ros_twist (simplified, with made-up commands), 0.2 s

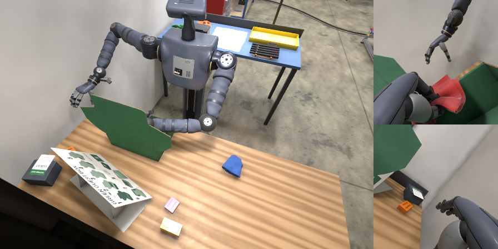R 413 -533 162, 53 -7 -85, 84 -11 53, 96, tips 15 -12 123, 21 106 124, 4 106 125, -13 107 121, -28 105 102. L 443 -261 120, 0 -56 -83, 1 83 -56, 1, tips 15 -36 126, 21 -51 126, 4 -53 127, -13 -48 122, -27 -49 110. Base. Camera 970 329 962, -61 -21 -76, -35 93 2

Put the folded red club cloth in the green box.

right_twist: {linear: {x: 0.000, y: 0.000, z: 0.000}, angular: {x: 0.00, y: 0.00, z: 0.00}}
right_gripper: {position: 0.096}
right_thumb: {thumb_x: 0.000, thumb_y: 0.000, thumb_z: 0.000}
right_index: {index_x: 0.000, index_y: 0.000, index_z: 0.000}
right_middle: {middle_x: 0.000, middle_y: 0.000, middle_z: 0.000}
right_ring: {ring_x: 0.000, ring_y: 0.000, ring_z: 0.000}
right_little: {little_x: 0.000, little_y: 0.000, little_z: 0.000}
left_twist: {linear: {x: 0.007, y: 0.070, z: -0.086}, angular: {x: 0.06, y: 0.00, z: 0.02}}
left_gripper: {position: 0.000}
left_thumb: {thumb_x: 0.000, thumb_y: 0.000, thumb_z: 0.000}
left_index: {index_x: 0.000, index_y: 0.000, index_z: 0.000}
left_middle: {middle_x: 0.000, middle_y: 0.000, middle_z: 0.000}
left_ring: {ring_x: 0.000, ring_y: 0.000, ring_z: 0.000}
left_little: {little_x: 0.000, little_y: 0.000, little_z: 0.000}
cmd_vel: {linear: {x: 0.000, y: 0.000}, angular: {z: 0.00}}
